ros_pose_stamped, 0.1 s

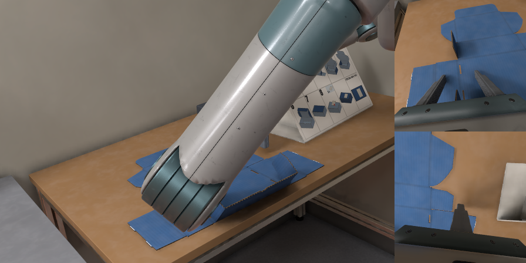R 545 -238 818, 0 0 -100, -32 -95 0, 0. L 554 116 799, 56 -18 -81, -31 -95 0, 90. Base. Camera -94 857 1402, 59 -71 -38, -79 -60 -10
right_pose: {position: {x: 0.5445, y: -0.2377, z: 0.8178}, orientation: {x: 0.987, y: -0.162, z: 0.001, w: 0.000}}
right_gripper: {position: 0.0000}
left_pose: {position: {x: 0.5539, y: 0.1164, z: 0.7993}, orientation: {x: 0.939, y: -0.151, z: 0.304, w: 0.049}}
left_gripper: {position: 0.0895}
base: {forward: 0.0000, left: 0.0000, turn_left: 0.000}

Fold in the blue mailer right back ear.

right_pose: {position: {x: 0.5484, y: -0.2350, z: 0.8038}, orientation: {x: 0.987, y: -0.162, z: 0.000, w: 0.000}}
right_gripper: {position: 0.0003}
left_pose: {position: {x: 0.5537, y: 0.1163, z: 0.7885}, orientation: {x: 0.941, y: -0.154, z: 0.297, w: 0.046}}
left_gripper: {position: 0.0897}
base: {forward: 0.0000, left: 0.0002, turn_left: 0.000}
